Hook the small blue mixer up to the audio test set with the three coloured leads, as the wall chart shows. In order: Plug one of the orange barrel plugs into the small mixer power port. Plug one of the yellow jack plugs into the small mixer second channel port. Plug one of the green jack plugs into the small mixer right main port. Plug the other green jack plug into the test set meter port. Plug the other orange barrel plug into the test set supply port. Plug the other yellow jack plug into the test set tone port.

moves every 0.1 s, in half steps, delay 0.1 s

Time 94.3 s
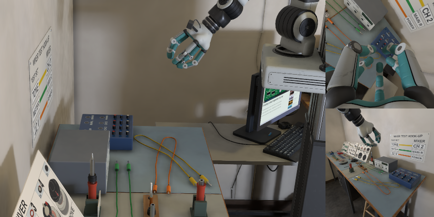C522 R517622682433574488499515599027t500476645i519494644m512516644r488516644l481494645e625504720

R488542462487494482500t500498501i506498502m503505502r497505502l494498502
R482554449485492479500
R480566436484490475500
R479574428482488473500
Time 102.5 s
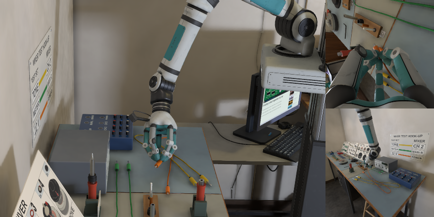C522 R506685629500573432560554559011t500486644i510496644m509510644r491510644l490496643e553550692

R487488530499536467500
R487488530497536465500
R487488532497536465500
R485490532499536467500
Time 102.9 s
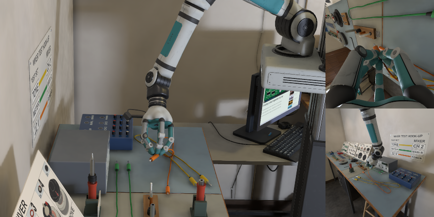C522 R503683635501572431585536538011t500486644i510496644m509510644r491510644l490496643e552550696

R483490532499536467500
R483488532499536467500
R481488533497536467500
R480488535497534467500
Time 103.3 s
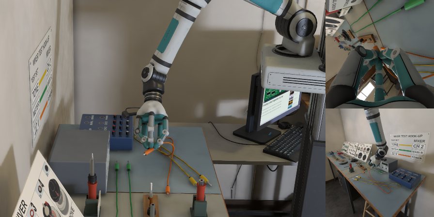C522 R499681642499571430599512512011t500486644i510496644m509510644r491510644l490496643e550549701

R478490535497534465500
R478490535499536465500
R478490535499536467500
R476490535497536467500
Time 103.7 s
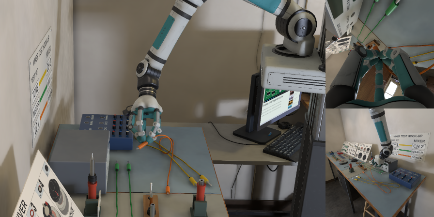C522 R493679650499570429598486484011t500486644i510496644m509510644r491510644l490496643e549550706

R476490537497536467500
R474490538497536467500
R474490538497536467500
R474492538497536465500
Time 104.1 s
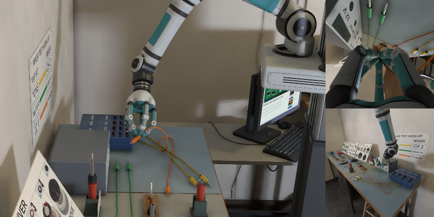C522 R487677658497569428583462460011t500486644i510496644m509510644r491510644l490496643e548551711

R471492540497536467500
R469490540497536467500
R468490539497534467500
R468492539497536467500
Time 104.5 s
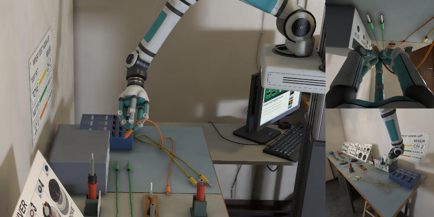C522 R480676666495569428557442441011t500486644i510496644m509510644r491510644l490496643e546553716

R465494541495536467500
R463492543495536467500
R460492546497536467500
R460494546497536469500
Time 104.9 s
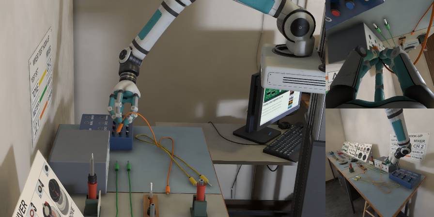C522 R471675675492568427522430432011t500486644i510496644m509510644r491510644l490496643e544556722

R456496548495538469500
R452498551495538469500
R443500554496536473500
R436504557497534479500
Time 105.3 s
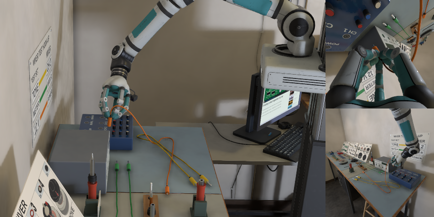C522 R460674686488568428486427434011t500486644i510496644m509510644r491510644l490496643e542563727

R435508553497524491500
R438514547499512506500
R448518532500506512500
R460520520502504510500
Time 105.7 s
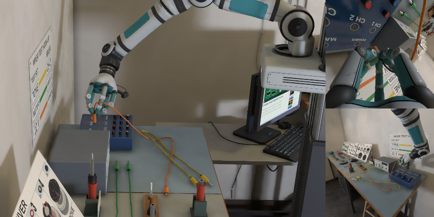C522 R444678698479567429474426438011t500486644i510496644m509510644r491510644l490496643e539575732

R472516510501502508500
R483512505
hold
R502498502502500502500
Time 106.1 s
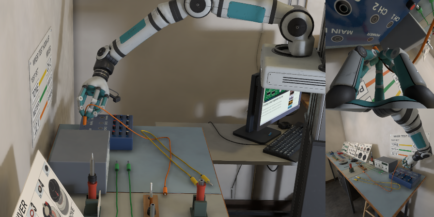C522 R440681699476567429476426438011t500486644i510496644m509510644r491510644l490496643e538581732

hold
hold
R502498500
hold
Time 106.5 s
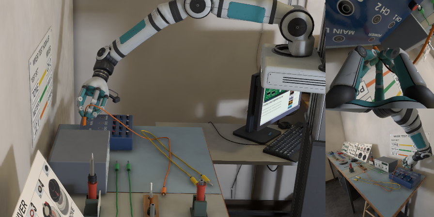C522 R440681699476567430476426437011t500486644i510496644m509510644r491510644l490496643e538581732

hold
hold
hold
hold
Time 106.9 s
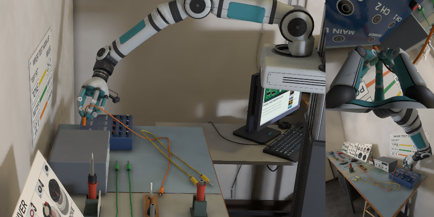C522 R440681699476567430476426437011t500486644i510496644m509510644r491510644l490496643e538581732

hold
hold
hold
hold
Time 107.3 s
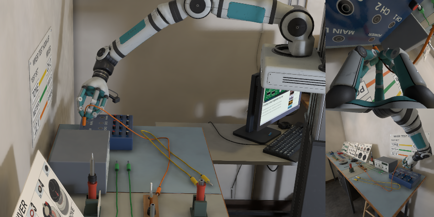C522 R440681699476567430476426437011t500486644i510496644m509510644r491510644l490496643e538581732

hold
hold
hold
hold
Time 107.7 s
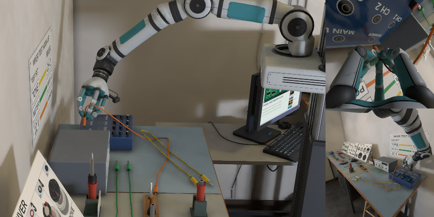C522 R440681699476567430476426437011t500486644i510496644m509510644r491510644l490496643e538581732

hold
hold
hold
hold
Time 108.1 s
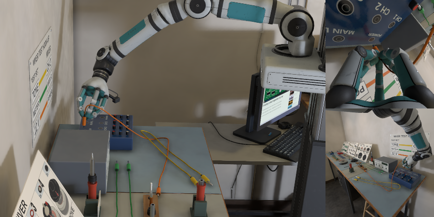C522 R440681699476567430476426437011t500486644i510496644m509510644r491510644l490496643e538581732

hold
hold
hold
hold
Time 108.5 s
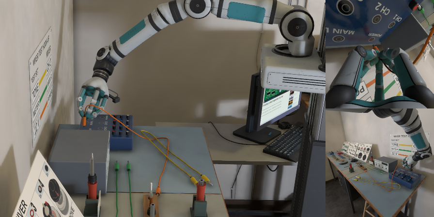C522 R440681699476567430476426437011t500486644i510496644m509510644r491510644l490496643e538581732

hold
hold
hold
hold
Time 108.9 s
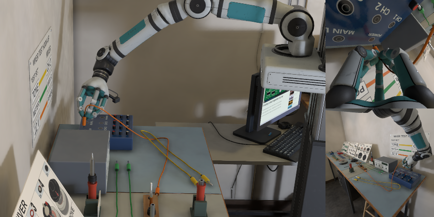C522 R440681699476567430476426437011t500486644i510496644m509510644r491510644l490496643e538581732

hold
hold
hold
hold
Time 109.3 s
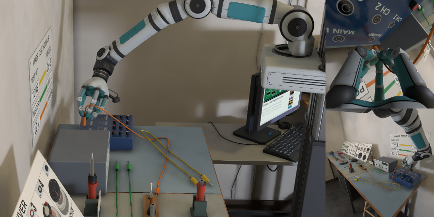C522 R440681699476567430476426437011t500486644i510496644m509510644r491510644l490496643e538581732

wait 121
R502500502499500496500
R504504503498500490500
R504508503498500490500
R504508503498500490500
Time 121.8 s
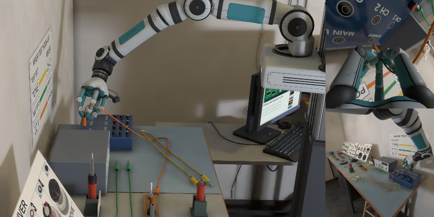C522 R440682699479568429473427438011t500486644i510496644m509510644r491510644l490496643e538584732

R504506503
R504506501
R502506500
hold
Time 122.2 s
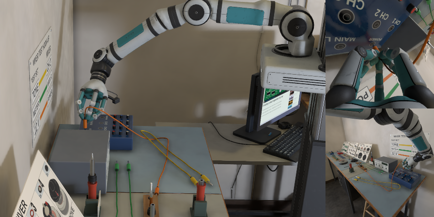C522 R440684699482568429470427438011t500486644i510496644m509510644r491510644l490496643e537588732

R504502503
hold
hold
R502498500
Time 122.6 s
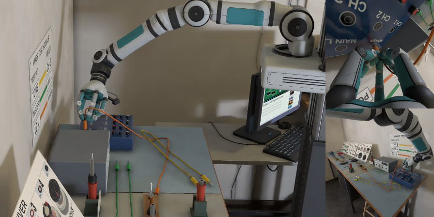C522 R440685699482568429470427439011t500486644i510496644m509510644r491510644l490496643e537588732

hold
R504502501
R506506503
R505510505
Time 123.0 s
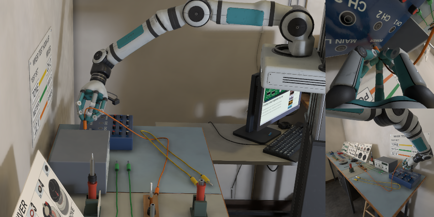C522 R440685699482568429470427439011t500486644i510496644m509510644r491511644l490497643e537589732

R505510505
R506512503r503496498
R506512501m496497498
R506514501
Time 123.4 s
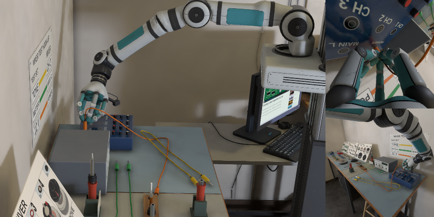C522 R440686700481567428471427439014t500487644i510497643m510512645r491513645l490497643e537590733

R506516501
hold
R506510501
Rt500499501i501499501m497498499r502496498l499499501
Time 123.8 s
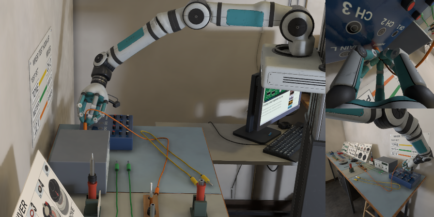C522 R440688700481567428471426439014t500487644i510497643m510512645r491514646l490497643e537591733

Rm498498499
Rr502496498
Rt500502499i498501499m496494497r504492497l502501499
R504508499
hold
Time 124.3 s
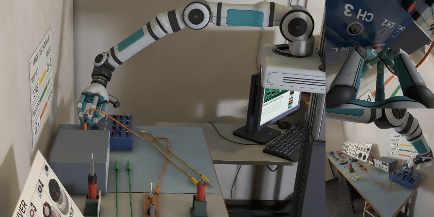C522 R440688700481567428471426439016t500486645i510497644m510514646r491515646l490497644e537591733

Ri498500499r503493496l502500499
Rt500499501i501499501m497497498r501496498l499499501
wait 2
Rt500502499i498500499m495494497r504493497l502500499
Ri497501498
